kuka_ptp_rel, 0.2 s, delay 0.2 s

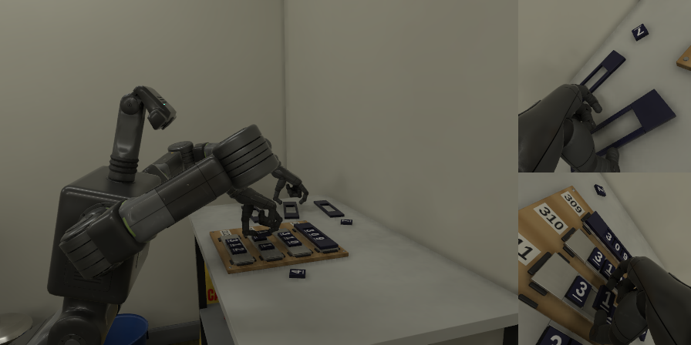R joints 133 7 -96 116 79 -90 93, 422 46 39, 5 -21 -98, 98 20 1, 19, tips 17 23 107, 17 69 107, 7 45 63, -10 42 56, -22 41 51. L joints 143 73 -121 101 89 -60 22, 554 395 28, -1 0 -100, -99 12 1, 38, tips 15 -10 113, 15 -83 114, 6 -44 74, -10 -40 66, -21 -39 60. Torso joints 134. Base. Camera 330 -958 404, 8 98 -19, 100 -9 -3

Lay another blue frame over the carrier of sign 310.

R: GRIP(3.7)
L: PTP_REL {A1 -0.05, A2 -0.01, A3 -0.01, A4 -0.12, A5 0.05, A6 0.06, A7 -0.12}
L: GRIP(38.1)
